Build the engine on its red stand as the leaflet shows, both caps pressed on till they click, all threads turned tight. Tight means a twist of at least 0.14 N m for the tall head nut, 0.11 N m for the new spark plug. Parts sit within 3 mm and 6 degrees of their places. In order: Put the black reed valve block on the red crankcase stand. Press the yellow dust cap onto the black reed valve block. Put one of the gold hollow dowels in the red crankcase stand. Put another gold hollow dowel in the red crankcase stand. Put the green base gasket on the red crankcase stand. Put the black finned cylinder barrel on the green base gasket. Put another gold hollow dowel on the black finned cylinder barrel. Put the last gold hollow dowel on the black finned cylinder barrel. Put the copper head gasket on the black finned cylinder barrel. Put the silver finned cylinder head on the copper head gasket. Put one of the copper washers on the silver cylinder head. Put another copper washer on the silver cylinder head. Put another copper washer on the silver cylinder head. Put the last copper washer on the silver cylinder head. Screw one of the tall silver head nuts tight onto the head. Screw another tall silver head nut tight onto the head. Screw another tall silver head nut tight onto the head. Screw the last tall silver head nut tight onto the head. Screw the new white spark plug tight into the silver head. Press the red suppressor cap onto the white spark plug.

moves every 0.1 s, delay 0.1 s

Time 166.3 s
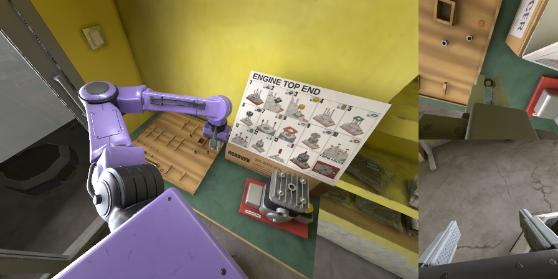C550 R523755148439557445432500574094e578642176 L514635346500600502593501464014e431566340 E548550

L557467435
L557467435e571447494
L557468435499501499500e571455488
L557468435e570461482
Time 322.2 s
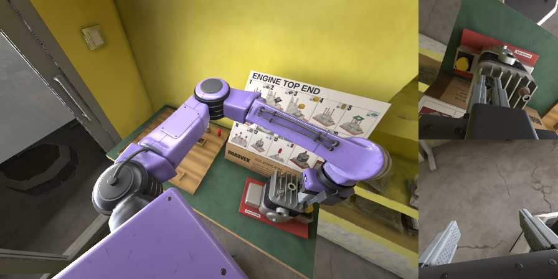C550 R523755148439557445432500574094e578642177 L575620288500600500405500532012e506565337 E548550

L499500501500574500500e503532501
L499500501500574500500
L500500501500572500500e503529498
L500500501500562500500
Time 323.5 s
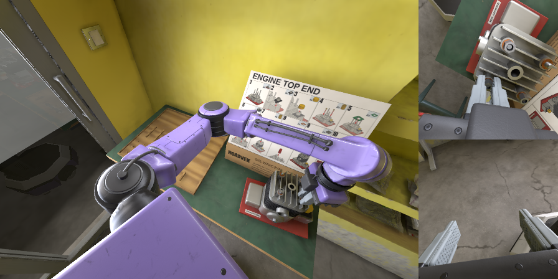C550 R523755149439557445432500574094e578642177 L575620288500600500512500599012e508583336 E548550

L500500501500509500500
L500500501500511500500
L500500501500510500500
hold
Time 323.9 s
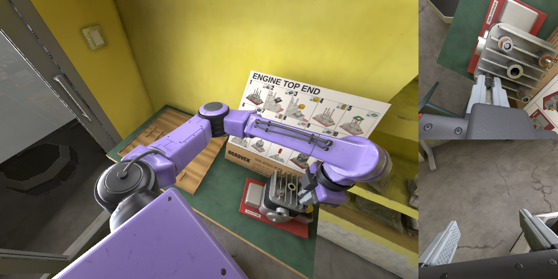C550 R523755149439557445432500574094e578642177 L575620288500600500518500598012e508583336 E548550

hold
hold
hold
L500500500500502500511
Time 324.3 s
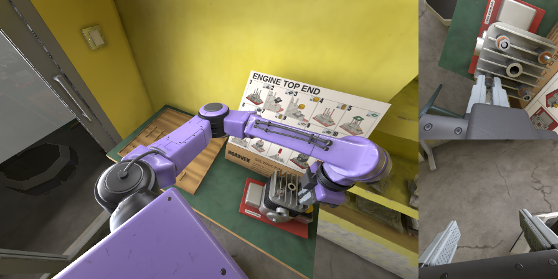C550 R523755149439557445432500574094e578642177 L575620288500600500523500597012e508584336 E548550

hold
hold
L499500500
hold
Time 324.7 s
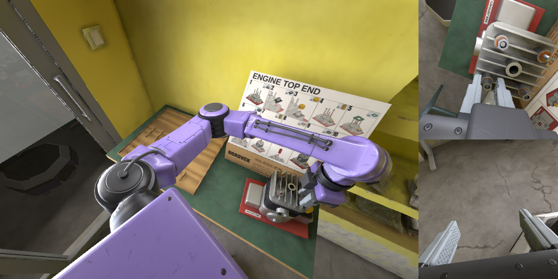C550 R523755148439557445432500574094e578642176 L575620288500600500525500597023e508584336 E548550

hold
L500500500
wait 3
L499488501500498500500
L496478502500495500500
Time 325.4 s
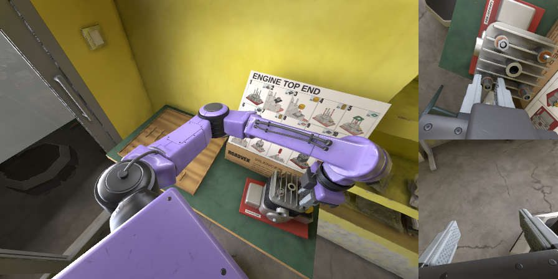C550 R523755148439557445432500574094e578642177 L575620288500600500525500597023e508584336 E548550

L490477508500487500500e491479508
L480486514500476500500e480483514
L468495524500461500500e465484521
L458499532500448501500e452481525
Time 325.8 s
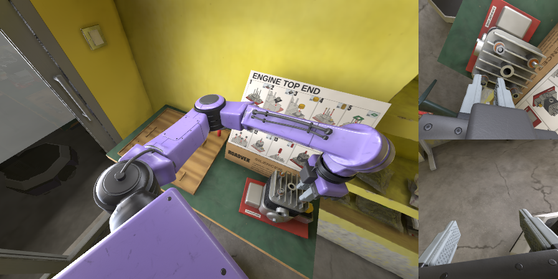C550 R523754149439557445432500574094e578642177 L571614291501600500508500600023e506578338 E548550

L450499538500439501500e441479526
L446500540499433501500e433478523
L444500541500431500500e428479518
L443500541500429500500e425482512
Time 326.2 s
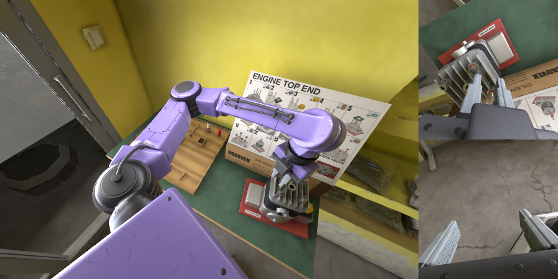C550 R523755148439557445432500574094e578642176 L556614303501600500445500583023e489573346 E548550

L443500541500429501500e425486506
L443499542499429501500e423491500
L443500542499429501500e424496494
L443500542499429501500e425500488
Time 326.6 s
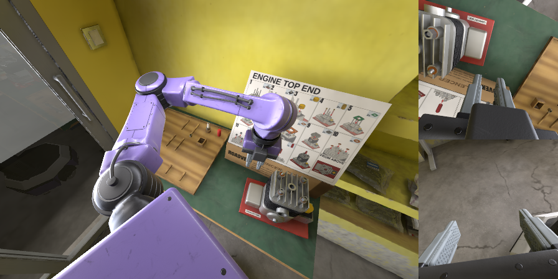C550 R523755148439557445432500574094e579642176 L538614316501600500402501520023e464568349 E548550

L443500542500429501500e428506483
L444500542500429501500
L444501542500430501500
L445504543500430501500
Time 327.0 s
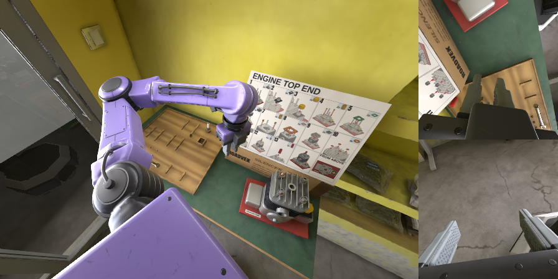C550 R523755148439557445432500574094e579642176 L520614329501600500416501445023e440569345 E548550

L448510546500431501500
L451519549500433501500
L456530553499435501500
L460539557500437501500
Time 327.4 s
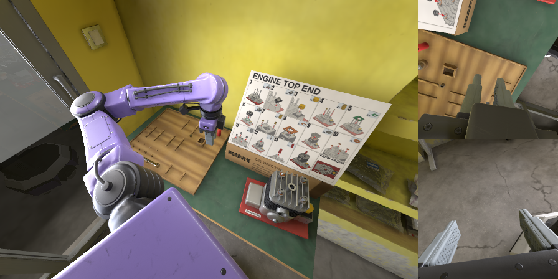C550 R523755148439557445432500574094e579642176 L504617344501600500477500403023e423575335 E548550

L463545560500438501500
L464548562500439501500
L465550562500439501500
L465550562501440501500
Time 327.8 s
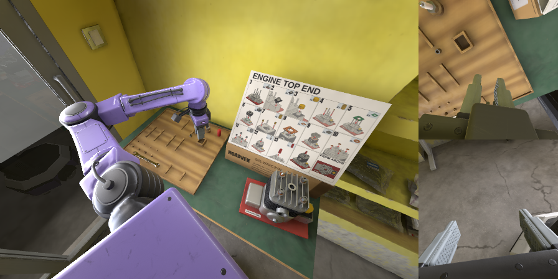C550 R523755148439557445432500574094e579642176 L493631363501600499544499410023e416579329 E548550

L465549561501441501500
L467547558501444501500
L471540550501452501500
L477534540502462501500
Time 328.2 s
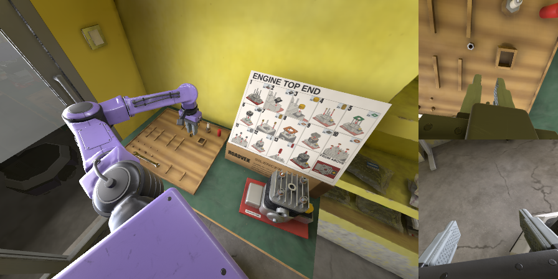C550 R523755148439557445432500574094e579642176 L482647381500600498589499455023e417579330 E548550

L485530527502475500500
L491529515502485500500
L496522507
hold
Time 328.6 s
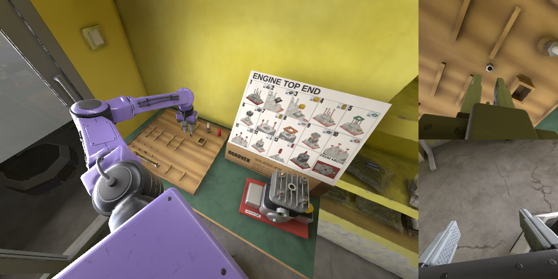C550 R523755148439557445432500574094e579642176 L477657390500600499598500482023e420579333 E548550

hold
hold
hold
hold
hold
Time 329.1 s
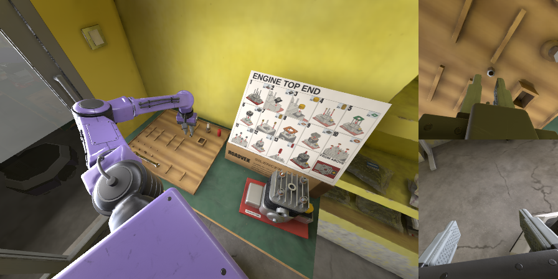C550 R523755148439557445432500574094e579642176 L477659390500600500599500483023e420579333 E548550

hold
L501500501
hold
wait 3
L502508500
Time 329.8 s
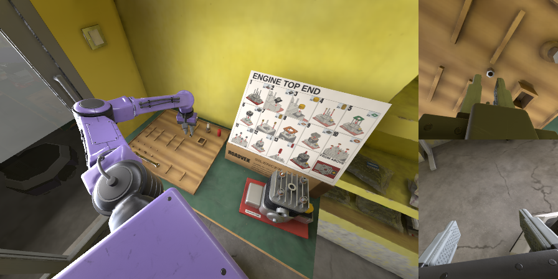C550 R523755148439557445432500574094e579642176 L477659390500600500599500483023e420579334 E548550

L503517500499499500500
L503521500
L502520500
L500513500
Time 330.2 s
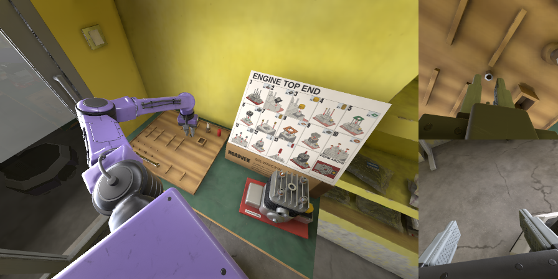C550 R523755148439557445432500574094e579642176 L478663391500600500599500484023e422579335 E548550

L500507499
hold
hold
L500500500
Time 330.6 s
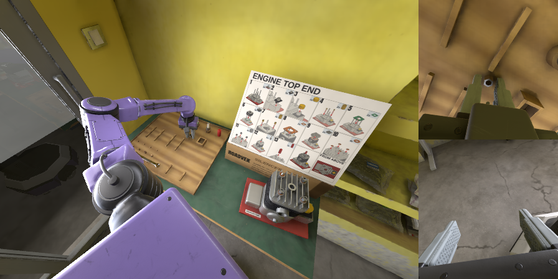C550 R523755148439557445432500574094e579642176 L478666390500600499599500484023e423579336 E548550

hold
L500500500500500500477
hold
hold
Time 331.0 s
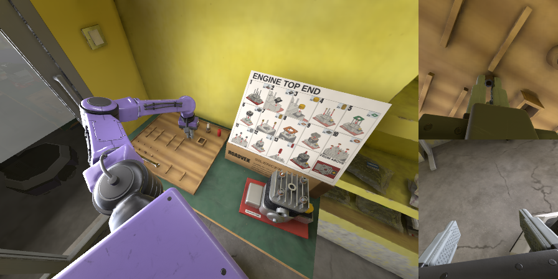C550 R523755148439557445432500574094e579642176 L478666390500600499599500484012e423579336 E548550

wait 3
L501487499
L502475496
L507471488
L514474477500499500500
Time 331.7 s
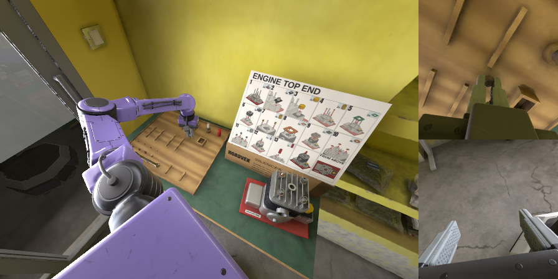C550 R523754148439557445432500574094e579642176 L478662390500600500599500484012e422579335 E548550

L523476463
L531474451500498500500
L536470442
L539467437499497500500
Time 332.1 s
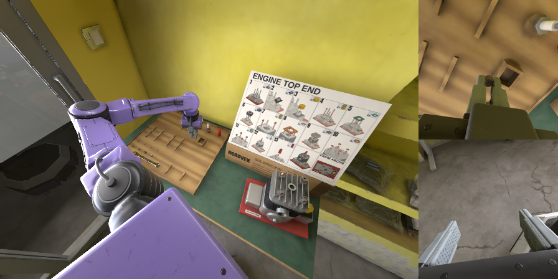C550 R523754148439557445432500574094e579642176 L486654378500600500599500485012e419579332 E548550

L540466435
L542467435499497500500
L546467437
L549467440499498501500
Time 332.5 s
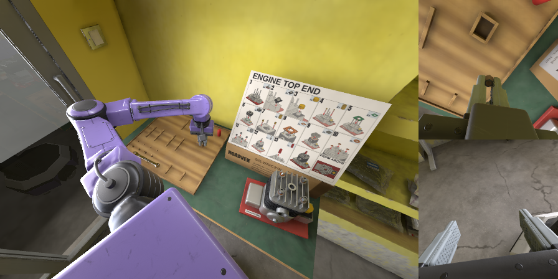C550 R523755148439557445432500574094e579642176 L499643358501600500599500488012e419579332 E548550

L555466446499498500500
L559467450499497500500e553482532
L563467454e562481531
L565467455499497500500e570477527
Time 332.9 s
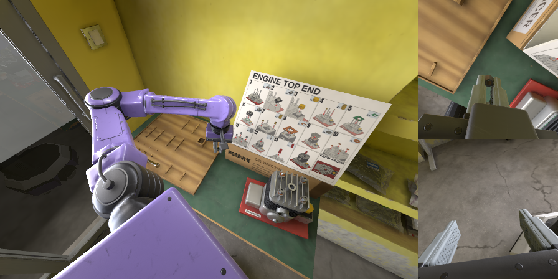C550 R523755148439557445432500574094e579642176 L516632341500600500600500491012e430574340 E548550

L566466455e575472521
L566466455499497499500e575471514
L567466456e577469506
L566466456499497499500e576470499
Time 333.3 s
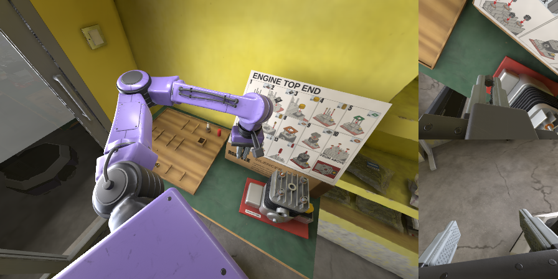C550 R523754148439557445432500574094e579642176 L537621327500600500600500494012e452566348 E548550

L565467457e575470491
L562468459499498499500e571473485
L553473464499498499500e559478483
L543480471e546484484
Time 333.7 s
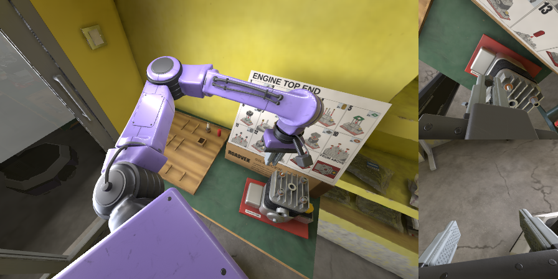C550 R523754148439557445432500574094e579642176 L557611314500600500600500496012e476556346 E548550

L528496481e530495490
L516509489e519503495
L507514496e509507499
Le504505500
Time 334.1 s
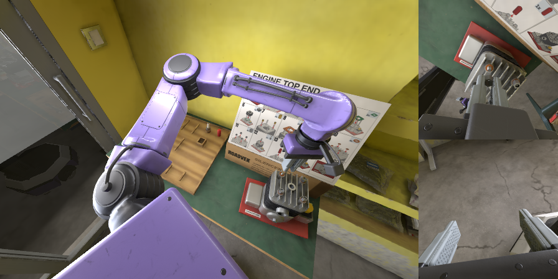C550 R523755149439557445432500574094e578642177 L566610308500600499600500497012e488553343 E548550

L501504500500500500500
hold
hold
hold
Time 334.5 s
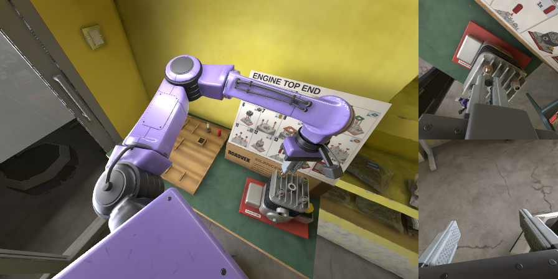C550 R523754148439557445432500574094e579642176 L566611308500600499600500497012e489554343 E548550

L499507500
L499515499501499500500
L499519499
L499519499e501510503
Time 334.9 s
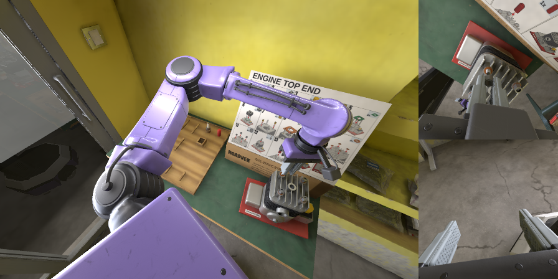C550 R523754148439557445432500574094e579642176 L566614308500600499600500498012e489555343 E548550

L499514500
L499510500
hold
L500503500
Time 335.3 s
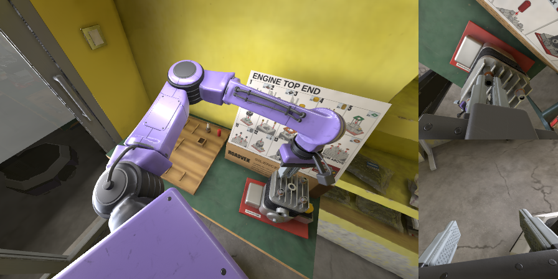C550 R523755148439557445432500574094e579642176 L566619308500600500600500498012e490557343 E548550

hold
hold
L499501500500512500500
L499500500500526500500e499509503
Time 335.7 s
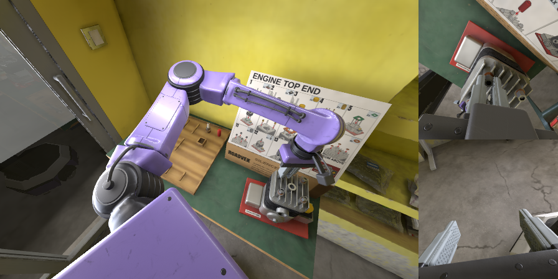C550 R523755148439557445432500574094e579642177 L566619308500600500600500498012e490558343 E548550

L498500501501547500500
L497500501501562500500e498523506
L497500502500572500500
L497500503500576500500e499529505
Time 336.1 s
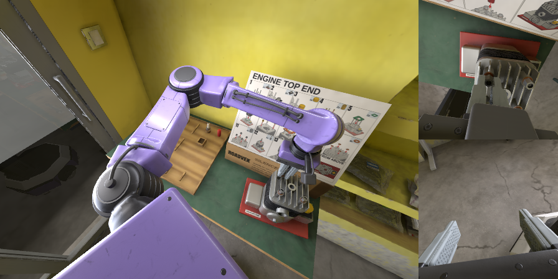C550 R523755148439557445432500574094e578642176 L565619308500600500586500450012e490561344 E548550

L498500503500578500500
L499500503500579500500e501530503
L500500504500579500500
L501500503500579500500e502529500
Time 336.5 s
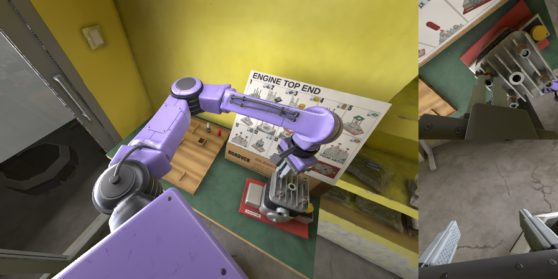C550 R523754148439557445432500574094e579642176 L564619309500600500518500402012e489570346 E548550

L501500503500578499500
L502500503500578499500e504528498
L503500502500578500500e507528496
L503500502500579500500
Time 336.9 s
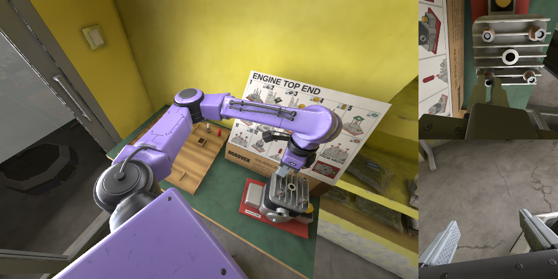C550 R523754148439557445432500574094e578642176 L565619310500600500436500423012e490578346 E548550

L504500501500579499500e509529493
L504500500500579499500e506526494
L504500499500579499500e506516495
L504500498500578500500e506509496
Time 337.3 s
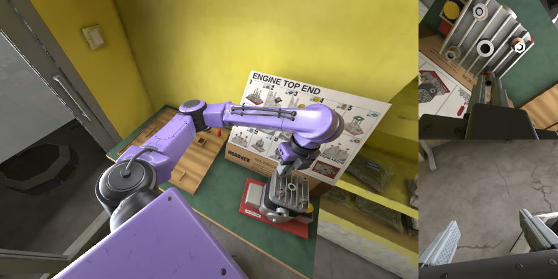C550 R523754148439557445432500574094e579642176 L566619311500600500400500500012e492587344 E548550

L503500497500578500500e505505497
L503500497500578500500e503504498
L502500496500579500500e504501498
L501500496500579500500e502500499
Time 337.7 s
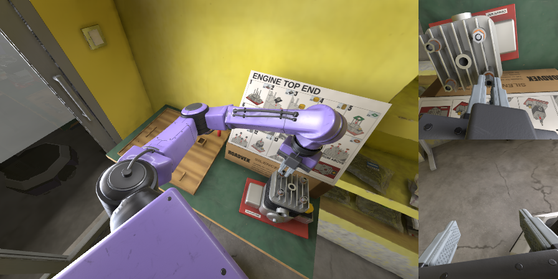C550 R523755148439557445432500574094e578642176 L567619310500600500435500576012e494589343 E548550

L500500496500579500500e501499500
L500500496500577500500e501498500
L499500496500566500500e500500500
L499500497500553500500e501502499
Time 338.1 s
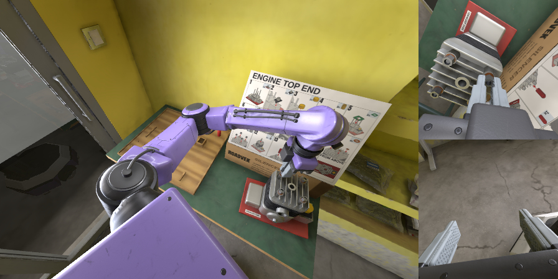C550 R523754148439557445432500574094e579642176 L567619309500600500516500599012e495589343 E548550

L499500498500533500500
L499500499500517500510
L499500499500506500509
L500500500500500500500
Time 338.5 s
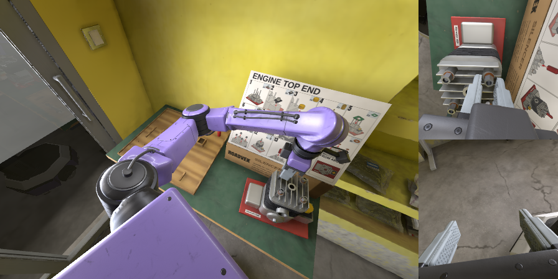C550 R523755148439557445432500574094e578642176 L567619308500600500551500586022e495590343 E548550

L500500501500488500500
L500500502500474500500
L500500502500455500500
L500500503500439500500e496477505
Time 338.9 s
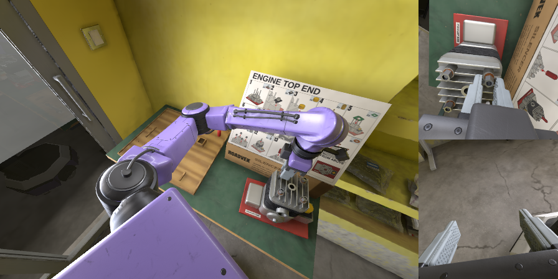C550 R523755148439557445432500574094e578642176 L567619309500600500537500593021e495589343 E548550

L499500503500428500500
L499499503499423500500e493474505
L498499503499422500500
L498499502499421500500e493474503
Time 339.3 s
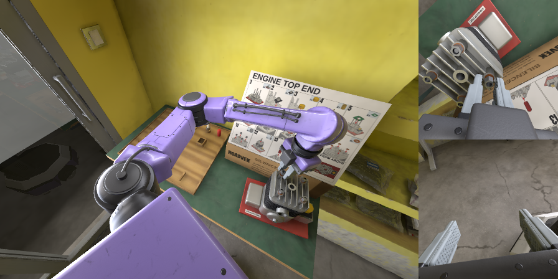C550 R523755148439557445432500574094e579642176 L567619309500600500461500592021e493581345 E548550

L497500502500421500500
L498500501500421500500e494475501
L498500501500422500500
L498499500500422500500e496477499
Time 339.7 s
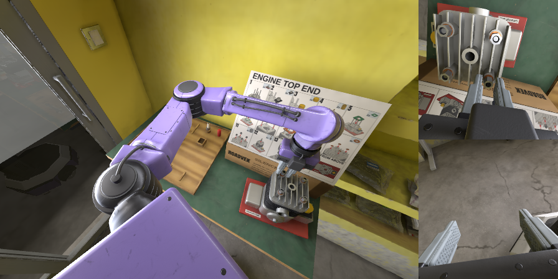C550 R523755148439557445432500574094e578642176 L566619310500600500404500529021e491572346 E548550

L498499499500422500500
L498499498500422500500e497475497
L498500498500421500500
L499500498499421500500e499474494
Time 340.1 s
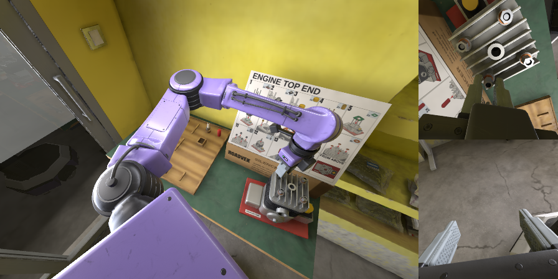C550 R523755148439557445432500574094e579642176 L566619310500600500416500446021e489564345 E548550

L500500499499421500500
L500499499499422500500e500475492
L501499499500422500500
L501499499500422500500e501474490
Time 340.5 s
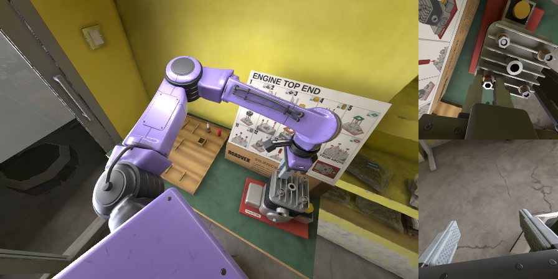C550 R523754148439557445432500574094e579642176 L565619309500600500487500401021e489555343 E548550

L501500499500421500500
L500500500500421500500e501474488
L500500500500421500500
L500499501499424500500e502474485
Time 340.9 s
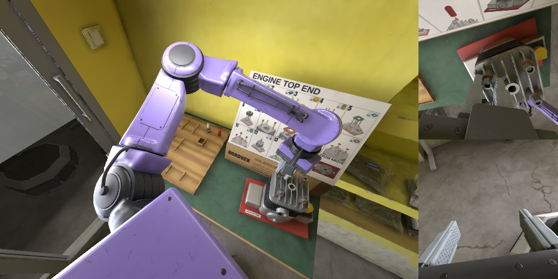C550 R523755148439557445432500574094e578642176 L566619309500600500568500427021e489546339 E548550

L501499501500434500500
L501499501500447500500e501483488
L500500500500467500500
hold
